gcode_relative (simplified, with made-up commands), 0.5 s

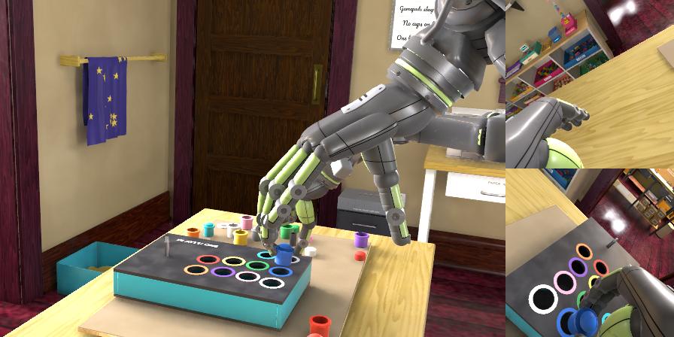R 468 -167 106, -1 0 -100, 100 -9 -1, 25, tips 15 26 124, 24 66 125, 6 66 125, -10 43 56, -22 42 51. L 423 267 292, 0 0 -100, -100 0 0, 96, tips 15 12 123, 21 -106 124, 4 -106 125, -13 -107 122, -28 -104 102. Base. Camera 468 773 461, 6 -97 -23, -100 -8 5

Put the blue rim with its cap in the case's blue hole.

T1 G91 G1 X2.9 Y1.8 Z-0.1 A-0.1 B2.5 C0.0 S9.9
T2 G91 G1 X-0.4 Y-0.3 Z0.2
